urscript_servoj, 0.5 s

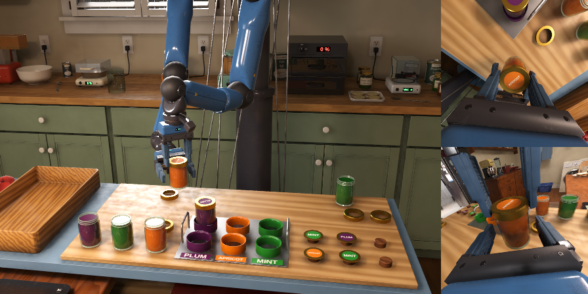R joints -41 21 41 119 -32 52, 479 275 131, 34 92 -17, 94 -35 0, 86. L joints 9 10 102 0 -112 -116, 481 280 183, -1 0 -100, 96 -29 -1, 59. Torso joints 832. Base. Camera 1239 1386 731, -60 -71 -36, -76 65 -2
servoj([-0.7241, 0.3690, 0.7164, 2.0707, -0.5579, 0.9099]) # right
rq_move(22) # right
servoj([0.1543, 0.1680, 1.7801, -0.0040, -1.9517, -2.0221]) # left
rq_move(95) # left
set_torso([0.832])
set_base([0.000, 0.000, 0.0000])

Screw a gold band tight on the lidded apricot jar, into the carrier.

servoj([-0.6041, 0.0475, 1.2650, 1.6458, -0.6109, 1.3624]) # right
servoj([0.3362, 0.1742, 1.8421, -0.0016, -1.9647, -1.8572]) # left
rq_move(120) # left
set_base([0.000, 0.000, -0.0002])
